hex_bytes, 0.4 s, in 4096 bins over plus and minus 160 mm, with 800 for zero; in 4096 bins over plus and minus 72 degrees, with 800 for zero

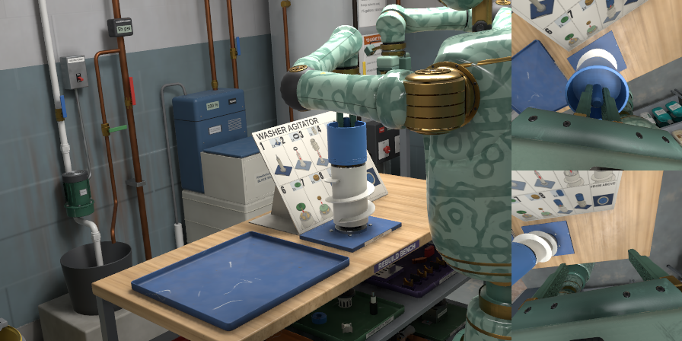R 363 296 1792, 0 100 0, 62 0 78, 110. L 203 331 1605, -1 100 1, 100 1 6, 17. Base. Camera 613, -2 25 97, 100 8 0

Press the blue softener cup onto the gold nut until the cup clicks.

800800800800800800000802807897800800800FFF800800800
